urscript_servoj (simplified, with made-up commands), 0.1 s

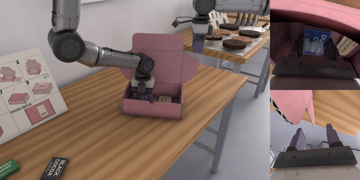R joints -14 50 -54 141 15 -91 6, 122 -205 1056, -2 1 -100, 88 -47 -2, 56. L joints 4 17 -79 87 8 -71 48, 147 29 836, 0 0 -100, -47 -88 0, 54. Torso joints 653. Base. Camera -633 305 1351, 83 -25 -49, -30 -95 -1
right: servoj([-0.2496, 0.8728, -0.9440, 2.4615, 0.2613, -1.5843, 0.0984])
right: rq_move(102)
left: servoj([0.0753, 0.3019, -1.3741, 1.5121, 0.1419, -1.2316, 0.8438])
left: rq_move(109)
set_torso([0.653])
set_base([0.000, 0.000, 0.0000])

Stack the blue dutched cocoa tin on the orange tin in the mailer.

left: servoj([0.0747, 0.2932, -1.3746, 1.4910, 0.1359, -1.2263, 0.8442])
left: rq_move(73)
set_base([0.000, 0.000, 0.0002])
